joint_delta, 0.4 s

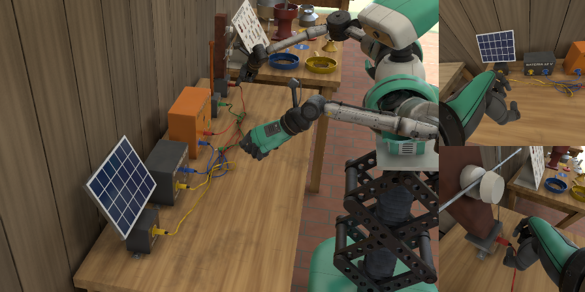R joints 107 54 -120 80 -121 62 -44, 646 -428 876, 45 16 -88, 7 -99 -14, 16, tips 17 26 107, 17 68 108, 6 44 74, -10 41 65, -22 39 59. L joints 63 120 -46 126 103 -47 50, 418 396 1076, 17 -39 -91, -91 -43 1, 15, tips 17 -26 107, 17 -68 107, 6 -43 74, -10 -40 66, -21 -39 60. Torso joints 233. Base. Camera 262 1528 1807, 19 -82 -53, -97 -23 0

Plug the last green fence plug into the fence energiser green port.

R534550502567490532494499t500500500i500500500m500500500r500499501l500500500 L499499500500499500500499t500500500i500500500r500499500l500500500 B500500500
